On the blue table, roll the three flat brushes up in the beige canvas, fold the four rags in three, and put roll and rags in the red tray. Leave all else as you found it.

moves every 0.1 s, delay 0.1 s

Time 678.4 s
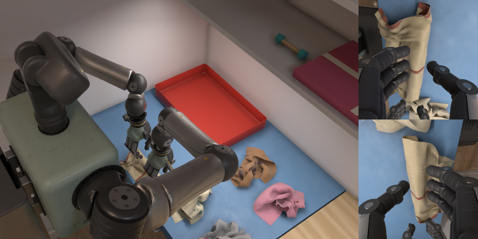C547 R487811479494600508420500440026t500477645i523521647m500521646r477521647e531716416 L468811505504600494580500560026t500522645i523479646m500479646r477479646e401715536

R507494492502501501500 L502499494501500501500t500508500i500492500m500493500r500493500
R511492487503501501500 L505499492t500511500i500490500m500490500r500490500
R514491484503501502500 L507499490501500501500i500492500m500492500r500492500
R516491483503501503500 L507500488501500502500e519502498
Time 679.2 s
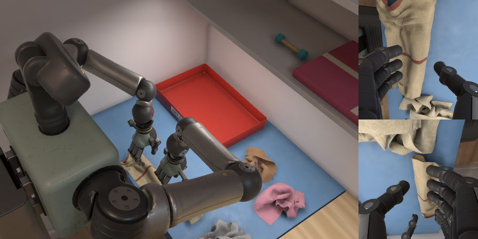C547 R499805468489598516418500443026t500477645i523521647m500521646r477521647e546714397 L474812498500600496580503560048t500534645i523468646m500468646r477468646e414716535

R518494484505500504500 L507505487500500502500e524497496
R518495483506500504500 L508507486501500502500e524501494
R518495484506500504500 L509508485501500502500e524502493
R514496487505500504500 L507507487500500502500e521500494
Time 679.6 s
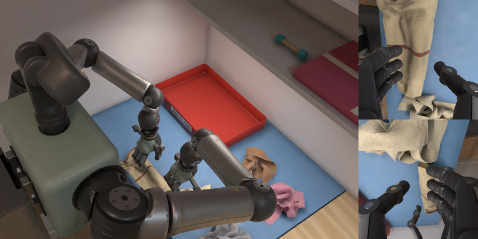C547 R507803462483596524418499443026t500477645i523521647m500521646r477521647e552714382 L477815492496600497580505560048t500534645i523468646m500468646r477468646e424715533

R510497491503500503500 L505505492e516498495
R505499496502500501500 L502503496
R501499499
hold
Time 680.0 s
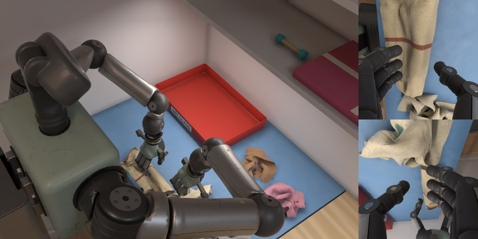C547 R510803460480594527418499443026t500477645i523521647m500521646r477521647e554714376 L479817490495600496580506560048t500534645i523468646m500468646r477468646e428715532

hold
hold
hold
L500501499
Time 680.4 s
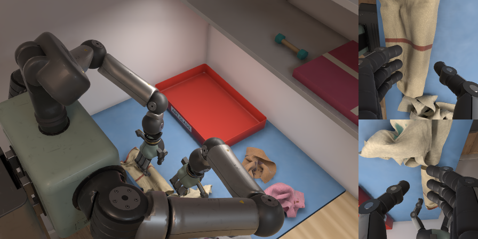C547 R510803460480594527418499443026t500477645i523521647m500521646r477521647e554713376 L479817490495600496580506560048t500534645i523468646m500468646r477468646e428715532

L499504499
L499507500
L499510500
L500511499500501500500
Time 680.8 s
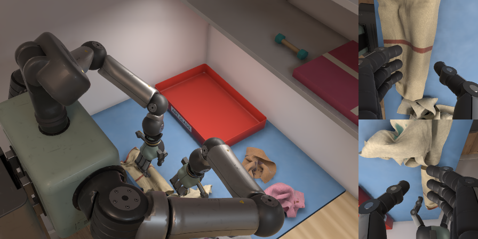C547 R510803460480594527418499443026t500477645i523521647m500521646r477521647e554713376 L479820490495600496580506560048t500534645i523468646m500468646r477468646e428717531

L499511499
L499510499
L499509500
L500508499
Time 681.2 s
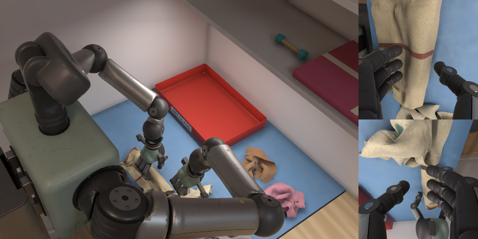C547 R510803460480594527418499443026t500477645i523521647m500521646r477521647e554713376 L479825490495600496580506559048t500534645i523468646m500468646r477468646e429719530

L499506499
hold
hold
L500499499
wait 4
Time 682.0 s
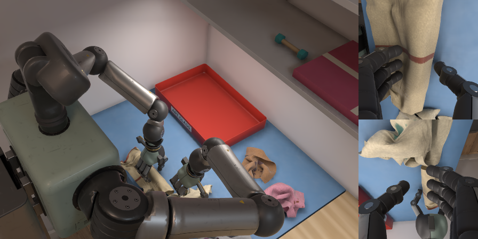C547 R510803460480594527418499443026t500477645i523521647m500521646r477521647e554713376 L479827490495600496580506559048t500534645i523468646m500468646r477468646e429720530

L499500499
L499501499
L499502499
hold
L499501500
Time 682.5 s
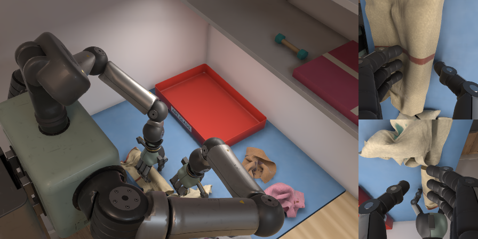C547 R510803460480594527418499443026t500477645i523521647m500521646r477521647e554713376 L479828490495600496580506559048t500534645i523468646m500468646r477468646e429720530

L500501500
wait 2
L499499499
hold
Lt500496500i500503500m500503500r500503500
Lt500495500i500505500m500505500r500505500
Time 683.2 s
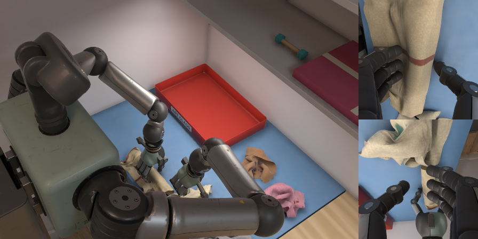C547 R510803460480594527418499443026t500477645i523521647m500521646r477521647e554713376 L479828490495600496580506559048t500534645i523468646m500468646r477468646e429721530

L499499499t500495500
Lt500495500i500505500m500505500r500505500
Lt500495500i500505500m500505500r500505500
L499500499t500495500r500505500
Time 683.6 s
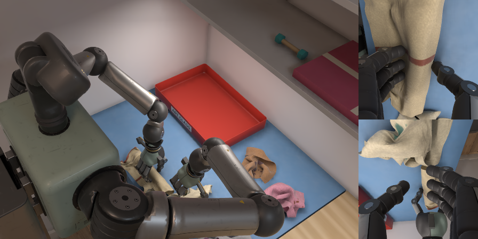C547 R510803460480594527418499443026t500477645i523521647m500521646r477521647e554713376 L479828490495600496580506559037t500528645i523474646m500474646r477474646e429721530

L499501499t500494500i500505500m500505500r500505500
L499502499t500494500i500504500m500504500r500505500
Lt500494500i500504500m500504500r500505500
L498502499500500501500t500494500i500504500m500504500r500505500
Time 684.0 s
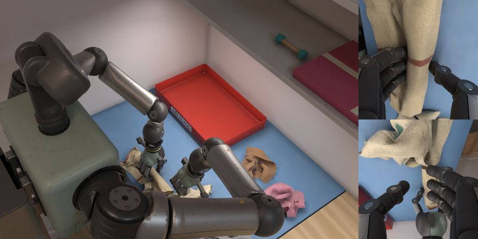C547 R510803460480594527418499443026t500477645i523521647m500521646r477521647e554713376 L479828490496600496580506559027t500524645i523479646m500479646r477479647e429721530

Lt500494500i500505500m500504500r500505500
L498501499t500498499i500505500m500505500r500506499
Li500506500m500505500r500507499
Li500506499m500506499r500507499
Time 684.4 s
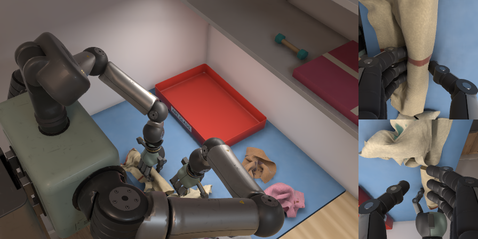C547 R510803460480594527418499443026t500477645i523521647m500521646r477521647e554714376 L479828490495600497580506559025t500524646i523481647m500482647r477481647e429721530

Lt500498499i500507499m500506499r500504499
Lt500498499i500507499m500507499r500502499
Lt500498499i500507499
Lt500498499i500508499m500504499
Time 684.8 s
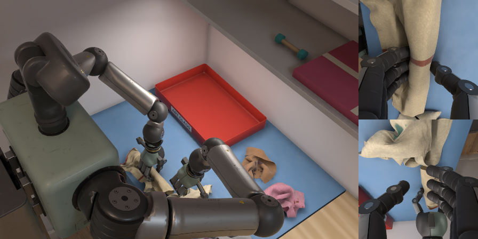C547 R510803460480594527418499443026t500477645i523521647m500521646r477521647e554714376 L478828490495600496580506559025t500526645i523484648m500484648r477482647e429721529

Lt500499500i500508499m500502499
Lt500495499i500504498m500504499r500503499
Lt500489497i500507497m500507498r500506498
Lt500484495i500509496m500510497r500509497
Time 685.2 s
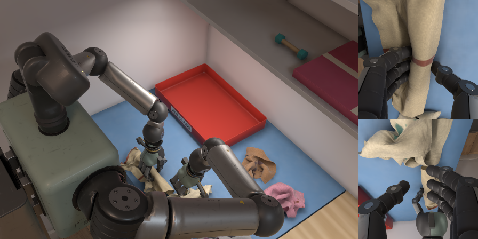C547 R510803460480594527418499443026t500477645i523521647m500521646r477521647e554713376 L479828490495600496580506559025t500527645i523485648m500484647r477482647e429721529

Lt500483495i500510496m500510496
L499501499
hold
hold
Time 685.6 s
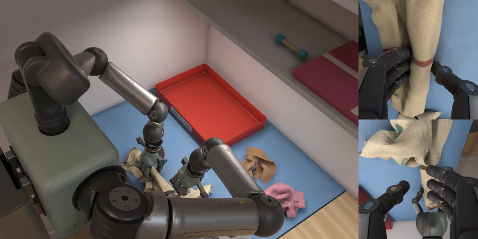C547 R510803460480594527418499443026t500477645i523521647m500521646r477521647e554713376 L479828490495600497580506559024t500526645i523485648m500484647r477482647e429721529

L498501499
hold
hold
hold
hold
L498502498
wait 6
L499499499500500500500
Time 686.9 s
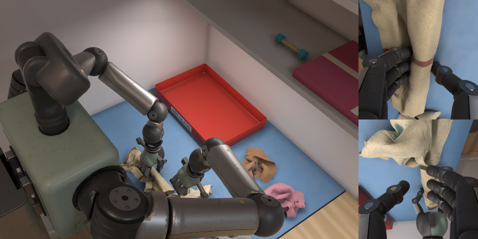C547 R510803460480594527418499443026t500477645i523521647m500521646r477521647e554713376 L479828490496600497580506560024t500527645i523485648m500485647r477482647e429721530

L498498499
L499496499500500501500
L500494499
L500493499
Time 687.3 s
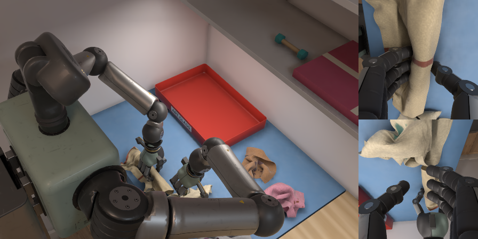C547 R510803460480594527418499443026t500477645i523521647m500521646r477521647e554713376 L478827490495600497580506560024t500527645i523485647m500485647r477482647e429720530

L499492499
L499492500
L500493500
L500494499
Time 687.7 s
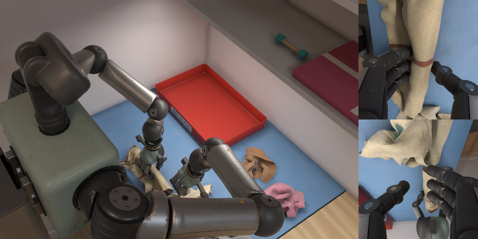C547 R510803460480594527418499443026t500477645i523521647m500521646r477521647e554713376 L478824490495600497580506560024t500527645i523485647m500485647r477482647e429719530

L499495499
L499497499
hold
hold
hold
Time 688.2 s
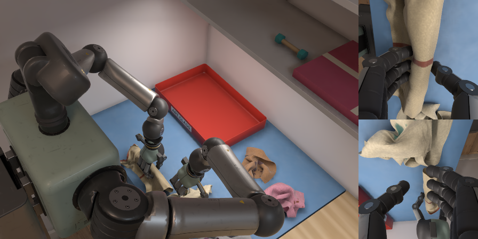C547 R510803460480594527418499443026t500477645i523521647m500521646r477521647e554713376 L478823490495600497580506560024t500527645i523485647m500485647r477482647e429718531

hold
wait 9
R500496497 L500495499
R501493495 L500490500
R501489493499500499500 L501484501499500500500
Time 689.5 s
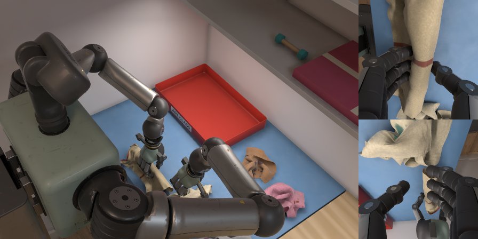C547 R510801459480594527418499443026t500477645i523521647m500521646r477521647e554713375 L478821490495600497580506560024t500527645i523485647m500485647r477482647e428718531

R501487491 L501481502
R502487491 L502481504
R502488491499500500500 L502483504e504485504
R503489492 L504484505500502500500e507480504
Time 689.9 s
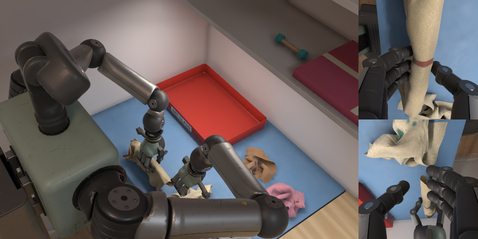C547 R511796456481595526418499443026t500477645i523521647m500521646r477521647e556710373 L479814492495600496580507559024t500527645i523485647m500485647r477482647e428713533

R503491493499500499500 L504484507500505500500e505483503
R502492493 L505485509500506500500e502487503
R502492493499500500500 L506485510500506500500e502490502
R502493494 L506486512500507500500e504485502
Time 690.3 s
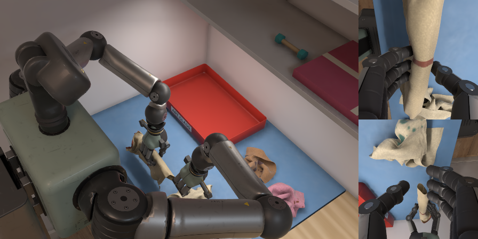C547 R513793453482595524418499443026t500477645i523521647m500521646r477521647e557707371 L482808496495600496585507553024t500527645i523485647m500485647r477482647e429706534

R502493494 L507486513500507500500e506480502
R502494493499500499500 L508487514500507500500e504483502
R502494494 L508488515500507500500e503488501
R502494495 L507489516501506500500
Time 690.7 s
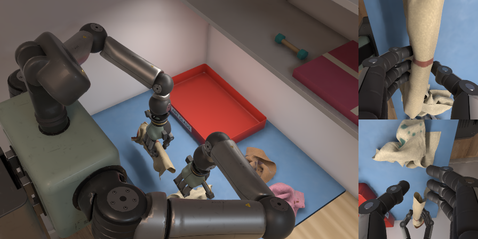C547 R514790451482596523418499443026t500477645i523521647m500521646r477521647e557705369 L485802502494600496590507543024t500527645i523485647m500485647r477482647e430699535

R502494495 L507490516501506500500
R501495494 L507492514500507500500
R501495494 L506493513500507500500
R501495495499500499500 L506495513500508500500
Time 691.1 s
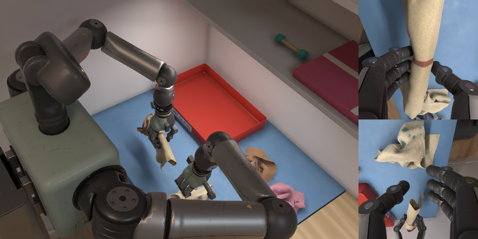C547 R515788449483596524418499443026t500477645i523521647m500521646r477521647e558704366 L488799509494600497594507534024t500527645i523485647m500485647r477482647e431696536

R501495496 L505495513500508500500
R500495496 L505496513500509500500
R500495495 L504496513501509500500
R500495495 L504496512501509500500
